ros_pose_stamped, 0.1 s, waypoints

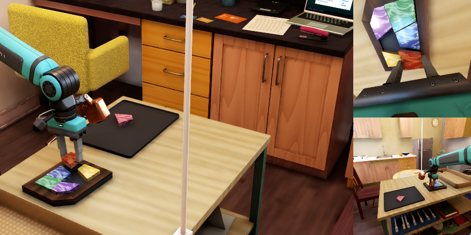R 510 120 884, 9 2 -100, -96 -28 -9, 49. Camera 1722 -615 1741, -64 61 -46, 68 73 2
pose: {position: {x: 0.5100, y: 0.1202, z: 0.8835}, orientation: {x: -0.799, y: 0.600, z: -0.032, w: 0.036}}
gripper: {position: 0.0490}

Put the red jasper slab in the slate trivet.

pose: {position: {x: 0.5100, y: 0.1203, z: 0.8815}, orientation: {x: -0.794, y: 0.606, z: -0.030, w: 0.036}}
gripper: {position: 0.0461}
